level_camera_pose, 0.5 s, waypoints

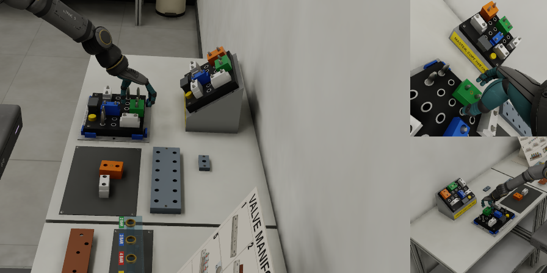R -130 813 1400, 1 100 1, 100 -1 6, 61, tips 13 2 105, 18 76 106, 4 76 106. Base. Camera 880, 4 55 84, 100 -8 0
R468703600501600501600499506061t500500500i500500500m500500500 B500500500

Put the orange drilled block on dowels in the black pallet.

R461700551501600500600499500061
